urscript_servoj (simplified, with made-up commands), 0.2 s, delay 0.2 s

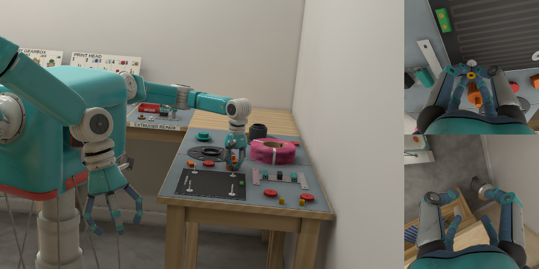R joints -35 145 33 128 -80 42 -65, 393 -301 1015, 31 -1 -95, 61 -76 21, 62, tips 0 -38 123, 38 0 123, 0 38 123, -38 0 123. L joints 28 75 -25 104 -102 94 -99, 408 463 905, 0 1 -100, -59 -81 -1, 9, tips 0 10 122, 11 0 123, 0 -12 123, -11 0 123. Torso joints 451. Base. Camera 851 -1053 1471, -34 90 -28, 93 37 6
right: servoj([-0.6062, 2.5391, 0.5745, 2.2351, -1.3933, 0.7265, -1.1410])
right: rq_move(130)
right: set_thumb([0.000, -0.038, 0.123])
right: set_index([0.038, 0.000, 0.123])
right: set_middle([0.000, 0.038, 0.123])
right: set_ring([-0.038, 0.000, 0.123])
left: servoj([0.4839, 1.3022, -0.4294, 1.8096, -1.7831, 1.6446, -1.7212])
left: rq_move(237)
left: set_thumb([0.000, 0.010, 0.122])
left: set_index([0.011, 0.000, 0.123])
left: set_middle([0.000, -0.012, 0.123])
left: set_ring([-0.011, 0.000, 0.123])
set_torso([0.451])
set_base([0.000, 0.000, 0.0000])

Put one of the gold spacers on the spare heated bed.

right: rq_move(129)
left: servoj([0.4637, 1.2807, -0.4511, 1.7965, -1.8147, 1.6094, -1.7275])
left: rq_move(255)
left: set_thumb([0.000, 0.003, 0.118])
left: set_index([-0.001, 0.000, 0.116])
left: set_middle([0.000, 0.000, 0.116])
left: set_ring([0.002, 0.000, 0.116])
set_base([0.000, 0.000, 0.0004])
